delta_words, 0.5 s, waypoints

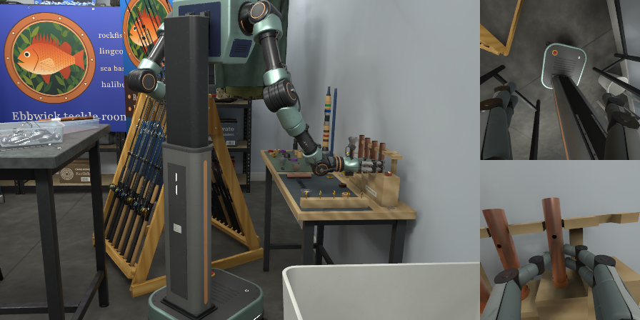R 542 360 1546, 100 -1 6, 6 5 -100, 15, tips 0 -20 144, 12 11 146, -12 12 146. L -192 381 1950, 9 97 -20, 85 -19 -50, 126, tips 0 75 145, 12 -74 147, -12 -74 147. Base. Camera 496, 0 22 97, 100 -1 0

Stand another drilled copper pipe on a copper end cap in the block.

R left 2 down 15 close 15t500527487i500478489m500478489 L left 1 B500500500
